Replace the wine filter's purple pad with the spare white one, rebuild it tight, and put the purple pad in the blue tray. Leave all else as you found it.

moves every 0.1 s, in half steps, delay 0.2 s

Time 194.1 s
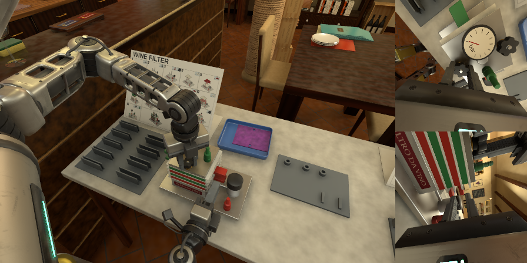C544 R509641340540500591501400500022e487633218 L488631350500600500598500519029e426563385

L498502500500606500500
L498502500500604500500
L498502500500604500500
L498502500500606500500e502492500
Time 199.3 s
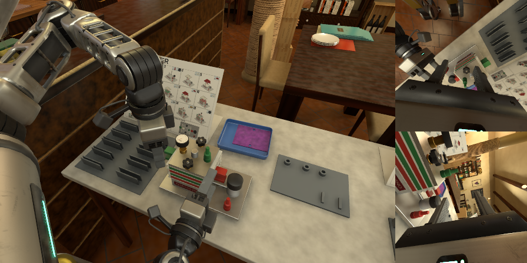C544 R505619331540500591501400500061e491632210 L473599334500600500472500596060e421543384

done
